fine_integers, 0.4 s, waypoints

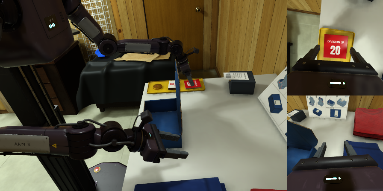R 500 -248 949, 84 22 -50, 25 -97 0, 60. L 616 340 843, 34 -1 -94, -1 -100 0, 102. Base. Camera 486 -655 1405, -13 83 -54, 99 6 -15
50027,-24815,94947,-25936,-3317,-14952,6012,61627,34022,84291,30912,-160,5412,10173,0,0,0

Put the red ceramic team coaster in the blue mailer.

50078,-24791,94938,-25939,-3319,-14949,6012,62232,34036,82058,30914,-172,5437,10173,-6,2,1
